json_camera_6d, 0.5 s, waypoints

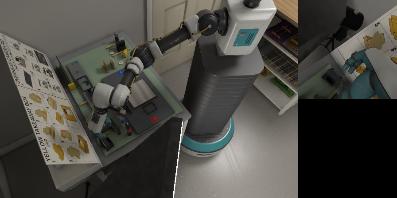R -198 139 1019, 13 36 92, -57 79 -23, 39, tips 15 20 124, 24 74 125, 6 74 125, -10 40 66, -21 39 59. Base. Camera 1948, -1 -53 -85
{"arm": {"position": [-0.198, 0.139, 1.019], "rotation": [0.813, 0.493, -0.310, -0.566, 0.793, -0.226], "gripper": 0.039, "thumb": [0.015, 0.020, 0.124], "index": [0.024, 0.074, 0.125], "middle": [0.006, 0.074, 0.125], "ring": [-0.010, 0.040, 0.066], "little": [-0.021, 0.039, 0.059]}, "base": [0.000, 0.000, 0.000]}

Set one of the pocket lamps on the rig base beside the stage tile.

{"arm": {"position": [-0.197, 0.136, 1.019], "rotation": [0.813, 0.493, -0.311, -0.567, 0.791, -0.229], "gripper": 0.039, "thumb": [0.015, 0.020, 0.124], "index": [0.024, 0.074, 0.125], "middle": [0.006, 0.075, 0.125], "ring": [-0.010, 0.040, 0.066], "little": [-0.021, 0.039, 0.060]}, "base": [0.014, -0.002, 0.000]}
